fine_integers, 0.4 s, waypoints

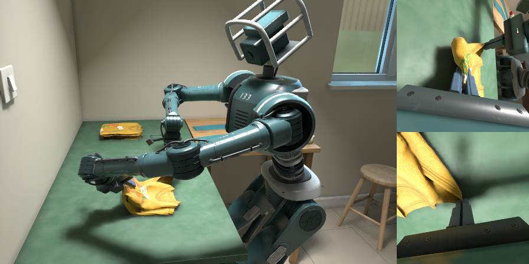R 352 -88 38, 3 0 -100, 3 -100 0, 3. L 501 47 68, -49 -61 -62, -83 12 55, 7. Base. Camera 436 1079 616, -15 -93 -33, -99 15 3
35167,-8762,3754,31388,514,427,255,50063,4749,6835,16510,-15079,665,651,0,0,0

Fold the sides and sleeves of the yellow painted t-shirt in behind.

35171,-8783,3763,31518,502,391,324,50178,4666,6690,16508,-15077,648,577,-50,32,-3
